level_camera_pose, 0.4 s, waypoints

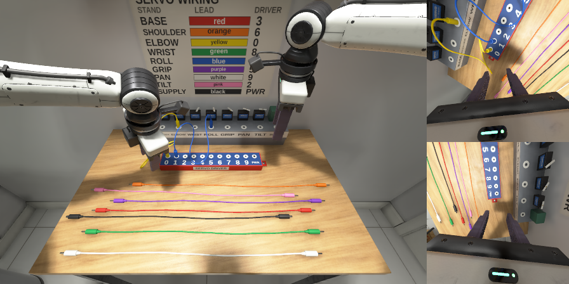R 184 337 383, 7 99 9, 22 -10 97, 50. L -185 406 328, -22 95 20, 57 29 -76, 50. Base. Head 0 46. Camera 1305, 0 72 70, 100 0 0
R546584346507599509522490597050 L454601332478595520557529424050 B500500500 E500500

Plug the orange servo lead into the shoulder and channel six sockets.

R566594334540592502511493599050 L447606328454589506530522407050
